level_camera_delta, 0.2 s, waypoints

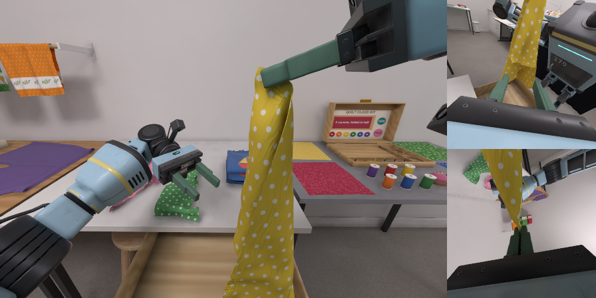R 58 4 215, -84 35 41, -43 1 -90, 2. L -40 227 304, 72 27 -64, -67 1 -74, 50. Base. Head 0 24. Camera 1202, 0 41 91, 100 0 0

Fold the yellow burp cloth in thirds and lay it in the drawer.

R490500475500490500498 L510485475503516504500 B500500500 E500501
